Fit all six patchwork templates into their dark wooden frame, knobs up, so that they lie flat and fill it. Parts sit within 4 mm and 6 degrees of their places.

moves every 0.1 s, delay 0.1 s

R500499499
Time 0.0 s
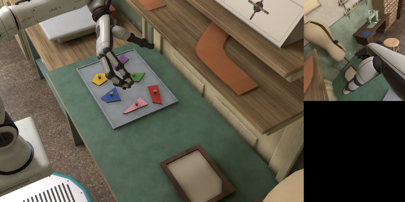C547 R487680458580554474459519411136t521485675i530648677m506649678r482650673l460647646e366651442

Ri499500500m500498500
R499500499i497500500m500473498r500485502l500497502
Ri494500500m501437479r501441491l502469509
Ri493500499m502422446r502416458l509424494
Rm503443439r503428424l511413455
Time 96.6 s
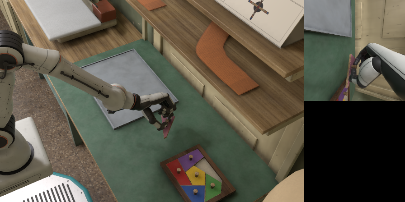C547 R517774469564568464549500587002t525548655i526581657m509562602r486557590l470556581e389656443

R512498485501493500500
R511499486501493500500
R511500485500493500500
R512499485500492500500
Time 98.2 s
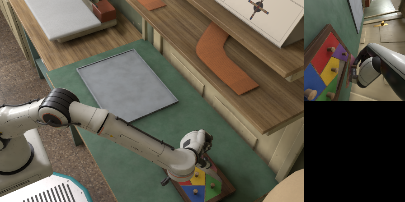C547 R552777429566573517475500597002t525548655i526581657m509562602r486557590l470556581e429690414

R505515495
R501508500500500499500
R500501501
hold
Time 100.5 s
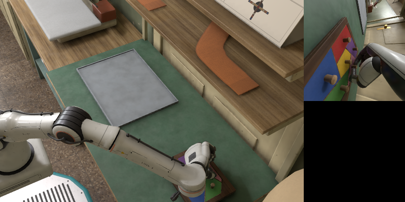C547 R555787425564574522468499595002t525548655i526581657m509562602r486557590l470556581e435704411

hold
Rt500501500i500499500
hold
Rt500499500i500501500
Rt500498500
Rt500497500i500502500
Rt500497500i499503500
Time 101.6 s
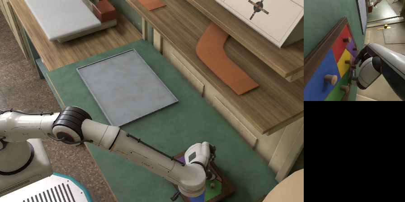C547 R555787425564574522468499595014t524541655i525590657m509561603r486557592l469556583e435704411

Rm499500502
Rr500500501
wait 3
R499490500
R498481500
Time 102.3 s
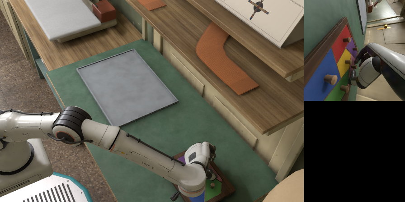C547 R555788425564574522468499595015t524541655i525593657m509561605r486557593l470556584e435704411

R497470500500501500500
R494465501500503500500t500497500i500502500
R487463501500506500500t499492500i499508499
R480466501500509500500t496487508i497513508
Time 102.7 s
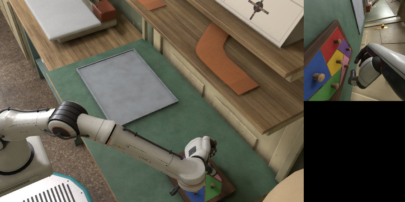C547 R554776425565573521470500595015t524540655i525593657m508561606r486557593l470556584e432697412

R473471501500512500500t496486515i497514514
R467475501500515500500t497492513
R463479502499516500500t498497507
R463481502499516500500t499498502i500500502
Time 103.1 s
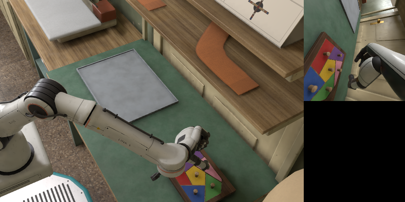C547 R544764425568573509488499599039t520525668i521609670m508561606r486557593l470556584e417676416

R466484502500514501500t498497502
R470485501500513501500t501499500
R477488501500510501500t502500500
R484492501500507501500
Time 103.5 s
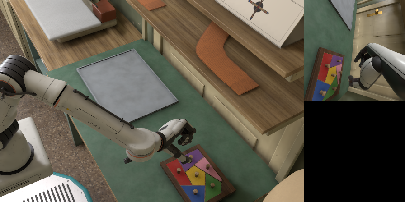C547 R530757425568573493511499599041t519523671i521609672m508561606r486557593l470556584e398661422

R492496500
hold
hold
hold
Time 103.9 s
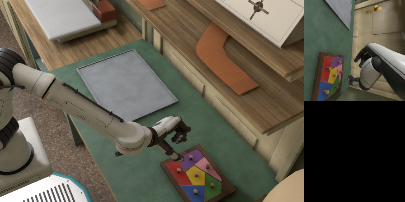C547 R525755425567573489517499599040t521524670i521609672m508561606r486557593l470556584e392658424

hold
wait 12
R499500499
hold
R499499500
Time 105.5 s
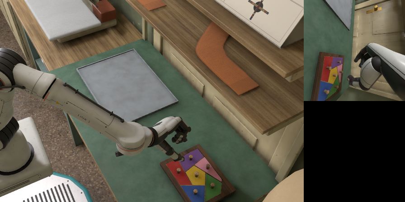C547 R525755424567574489517500599040t521524670i521609672m508561606r486557593l470556584e393658424

hold
hold
hold
hold
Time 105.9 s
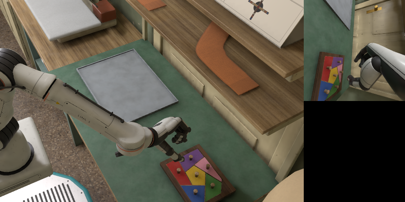C547 R525755424567574489517500599040t521524670i521609672m508561606r486557593l470556584e393658424

done
